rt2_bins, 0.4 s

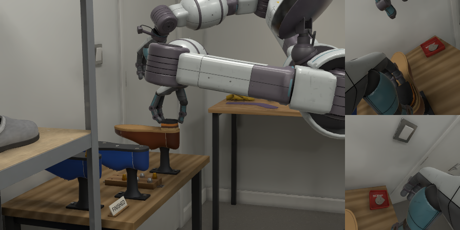R 703 -493 355, 1 0 -100, 52 -86 0, 70, tips 21 12 153, 30 103 154, 6 103 154. L 597 -344 211, 0 0 -100, -97 24 0, 55, tips 22 -19 153, 30 -94 155, 6 -95 154. Base. Camera 411 1650 567, 9 -98 -17, -100 -9 -1

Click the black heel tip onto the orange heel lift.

0 128 128 128 128 128 128 104 128 128 128 128 128 128 128 128 128 128 139 170 128 128 128 78 128 136 128 128 116 128 128 117 128 128 128 128
